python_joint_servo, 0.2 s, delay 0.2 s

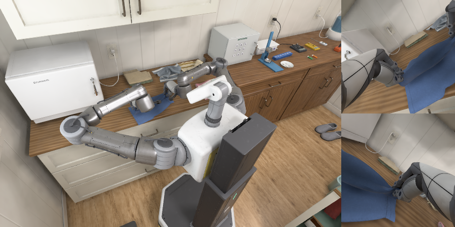R joints 75 56 -58 139 -147 106 -89, 546 -137 510, 43 -5 -90, 90 -11 43, 0, tips 16 37 134, 26 52 135, 9 54 137, -11 51 132. L joints 80 60 -56 136 -130 92 -98, 521 104 538, 29 -3 -96, -95 12 -29, 0, tips 17 -41 134, 27 -53 135, 8 -52 135, -11 -51 131. Torso joints 538. Base. Camera -277 522 1375, 54 -46 -71, -63 -78 3
right.servo_j([1.308, 0.973, -1.020, 2.420, -2.565, 1.853, -1.545])
right.gripper.move(0.000)
right.move_thumb(0.016, 0.037, 0.134)
right.move_index(0.026, 0.052, 0.135)
right.move_middle(0.009, 0.054, 0.137)
right.move_ring(-0.011, 0.051, 0.132)
left.servo_j([1.404, 1.040, -0.975, 2.373, -2.266, 1.603, -1.702])
left.gripper.move(0.000)
left.move_thumb(0.017, -0.041, 0.134)
left.move_index(0.027, -0.053, 0.135)
left.move_middle(0.008, -0.052, 0.135)
left.move_ring(-0.011, -0.051, 0.131)
torso.move(0.538)
base.move(0.000, 0.000, 0.000)

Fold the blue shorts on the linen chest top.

right.servo_j([1.334, 0.940, -1.143, 2.497, -2.691, 1.928, -1.454])
right.move_thumb(0.020, 0.073, 0.118)
right.move_index(0.019, 0.033, 0.125)
right.move_middle(0.005, 0.041, 0.130)
left.servo_j([1.344, 1.017, -1.006, 2.439, -2.352, 1.635, -1.647])
left.move_thumb(0.022, -0.077, 0.117)
left.move_index(0.019, -0.033, 0.126)
left.move_middle(0.005, -0.042, 0.129)
left.move_ring(-0.011, -0.051, 0.132)
torso.move(0.537)
